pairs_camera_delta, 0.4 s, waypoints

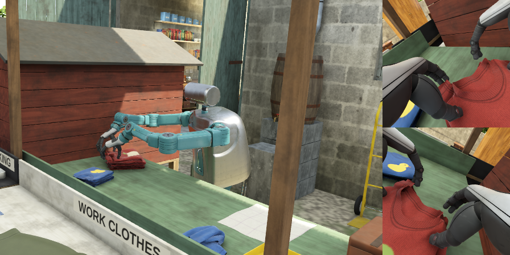R -498 137 2314, 7 99 -8, -84 1 -54, 62, tips 15 8 124, 22 85 125, 4 86 125. L -453 164 2200, -16 86 48, 97 6 22, 62, tips 15 -8 124, 21 -85 125, 4 -86 125. Base. Camera 718, 6 -98 -20

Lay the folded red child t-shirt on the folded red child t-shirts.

R: position x=+9 y=-82 z=+0 rotation rx=+2.9 ry=+1.8 rz=-7.5 grip=+2 thumb thumb_x=+0 thumb_y=-2 thumb_z=+0 index index_x=+0 index_y=+2 index_z=+0 middle middle_x=+0 middle_y=+1 middle_z=+0 | L: position x=+20 y=-76 z=-27 rotation rx=+3.1 ry=+1.7 rz=-7.3 grip=+2 thumb thumb_x=+0 thumb_y=+1 thumb_z=+0 index index_x=+0 index_y=-1 index_z=+0 middle middle_x=+0 middle_y=-1 middle_z=+0
